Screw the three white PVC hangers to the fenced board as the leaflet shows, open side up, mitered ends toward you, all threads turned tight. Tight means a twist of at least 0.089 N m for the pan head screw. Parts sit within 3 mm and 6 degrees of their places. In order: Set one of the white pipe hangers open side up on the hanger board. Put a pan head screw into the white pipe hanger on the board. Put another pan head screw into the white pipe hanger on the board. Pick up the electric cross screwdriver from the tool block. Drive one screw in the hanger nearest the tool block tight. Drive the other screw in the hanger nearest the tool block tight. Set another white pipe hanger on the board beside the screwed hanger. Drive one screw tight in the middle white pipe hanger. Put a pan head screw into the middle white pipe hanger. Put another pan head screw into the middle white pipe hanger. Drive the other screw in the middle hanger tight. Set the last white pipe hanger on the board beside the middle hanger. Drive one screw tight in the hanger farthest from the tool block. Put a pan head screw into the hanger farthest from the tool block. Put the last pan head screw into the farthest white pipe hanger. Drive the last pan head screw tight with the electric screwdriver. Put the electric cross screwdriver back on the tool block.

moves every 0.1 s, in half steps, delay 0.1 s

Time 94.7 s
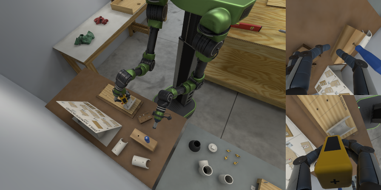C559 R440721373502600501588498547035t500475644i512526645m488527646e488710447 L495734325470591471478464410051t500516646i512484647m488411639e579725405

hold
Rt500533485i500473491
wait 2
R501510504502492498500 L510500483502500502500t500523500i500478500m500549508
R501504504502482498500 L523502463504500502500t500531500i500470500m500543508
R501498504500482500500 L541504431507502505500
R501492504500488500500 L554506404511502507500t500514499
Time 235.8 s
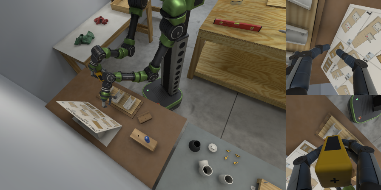C559 R395708420500600499598500520035t500474644i512527646m488527646e447701485 L408724363477595481472475407051t500516646i512484647m488410639e494715425

R502526502498500500500 L546470421482508514500
R502518502 L534476442487506510500
L523484465491504507500
R501504504
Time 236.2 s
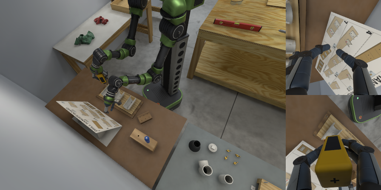C559 R395712419500600498598500520035t500474644i512527646m488527646e449703487 L414720351469592475470466411051t500516646i512484647m488410639e500717422

hold
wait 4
L499498504
L499498506
hold
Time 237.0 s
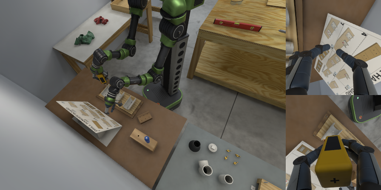C559 R395713420500600498598500520035t500474644i512527646m488527646e449703488 L416719349467591474470464412051t500516646i512484647m488410639e502717422

hold
hold
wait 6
R500508502
R500520502502500498500
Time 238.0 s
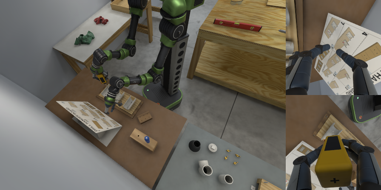C559 R395713420500600498598500520035t500474644i512527646m488527646e449703488 L415719349467591474470464412051t500516646i512484647m488410639e501717422

R500526502
R500524502
R502518502
R502512502
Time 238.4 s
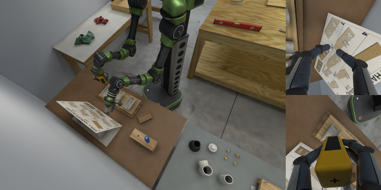C559 R395717420501600499598499520035t500474644i512527646m488527646e449704488 L415719349467591474470464412051t500516646i512484647m488410639e501717422

hold
hold
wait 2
R501500504
R501506504
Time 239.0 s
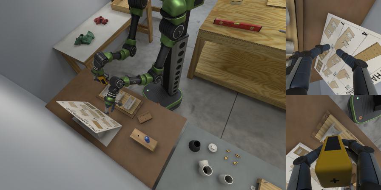C559 R395719419501600499598499520035t500474644i512527646m488527646e449705489 L415719349467591474470464412051t500516646i512484647m488410639e501717422

R501510504
R502514502
hold
R500516502 L500498502
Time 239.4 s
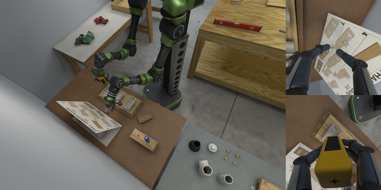C559 R395719419501600499598499520035t500474644i512527646m488527646e450705489 L416719349467591474470464412051t500516646i512484647m488410639e501717422

hold
R499516504
hold
R501516504
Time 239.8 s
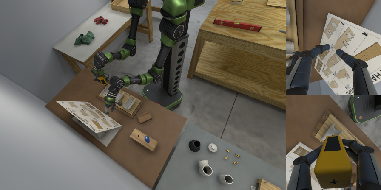C559 R395719419501600499598499520035t500474644i512526646m488527646e449705489 L416719349467591474470464412051t500516646i512484647m488410639e501717422

hold
R501516504
R501516504
R501516504
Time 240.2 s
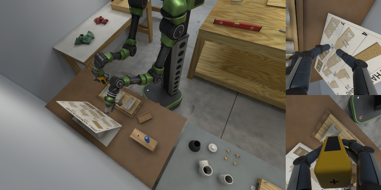C559 R395719419501600499598499520035t500474644i512526646m488527646e449705489 L416719349467591474470464412051t500516646i512484647m488410639e501717422

hold
R501516504
R501516504
hold
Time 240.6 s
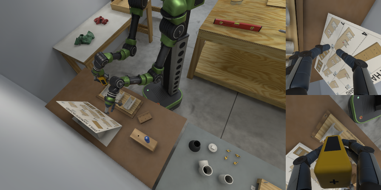C559 R395720419501600499598499520035t500474644i512526646m488527646e450705489 L416719349467591474470464412051t500516646i512484647m488410639e501717422

R501516504
R501516504
hold
R501516504
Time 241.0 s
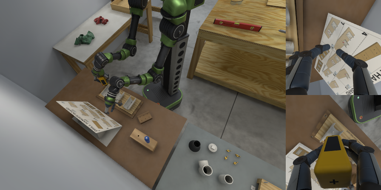C559 R395720419501600499598499520035t500474644i512526646m488527646e450705489 L416719349467591474470464412051t500516646i512484647m488410639e501717422

hold
R503516504
hold
R503516504
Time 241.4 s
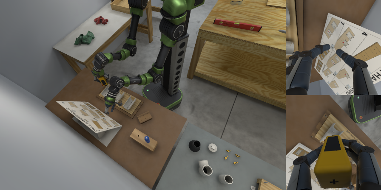C559 R395721419501600499598499520035t500474644i512526646m488527646e450705489 L416719349467591474470464412051t500516646i512484647m488410639e501717422

R501516504
hold
R501516504
hold
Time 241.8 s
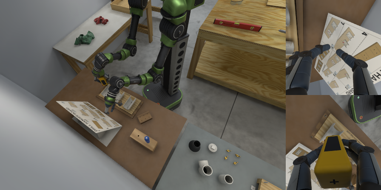C559 R395721419501600499598499521035t500474644i512526646m488527646e450705490 L416719349467591474470464412051t500516646i512484647m488410639e501717422

R501516504
hold
R501516504
hold
